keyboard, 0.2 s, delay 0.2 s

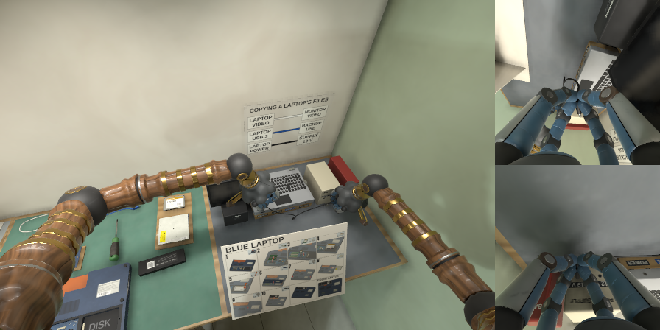R 415 897 590, -9 93 35, -82 -27 50, 6, tips 0 -14 179, 13 0 179, 0 12 179, -14 -1 179. L 75 763 524, 36 91 21, -91 30 29, 8, tips 0 13 178, 12 0 177, 1 -15 178, -13 1 178. Base. Camera 952, 0 73 68, 100 0 0

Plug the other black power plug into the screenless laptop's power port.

R> d1 r1 s2 index 1 -1 0 ring 1 0 -1 L> x8
